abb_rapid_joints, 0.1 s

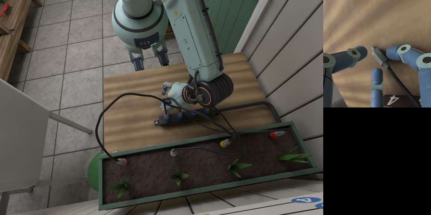R joints -8 46 70 -20 86 -3, 475 -12 805, -46 -39 -80, 81 19 -56, 32, tips 0 -24 147, 20 11 146, -21 12 146. Torso joints 161. Base. Camera 747 -68 1353, -40 4 -92, 28 96 -8
MoveAbsJ [-7.8,45.5,69.8,-20.1,86.4,-2.7], vmax, fine, tool0;
g_MoveTo 31.6;
Set_thumb [0.0,-24.2,146.7];
Set_index [20.3,11.5,146.1];
Set_middle [-20.7,12.1,146.3];
Set_torso [160.7];
Set_base [0.0,0.0,0.0];

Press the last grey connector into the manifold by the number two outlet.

MoveAbsJ [-7.8,45.5,69.9,-20.1,86.3,-2.7], vmax, fine, tool0;
g_MoveTo 32.2;
Set_thumb [0.0,-24.2,146.5];
Set_index [20.7,11.6,146.2];
Set_middle [-21.1,12.4,146.5];
Set_base [-0.1,0.0,0.0];
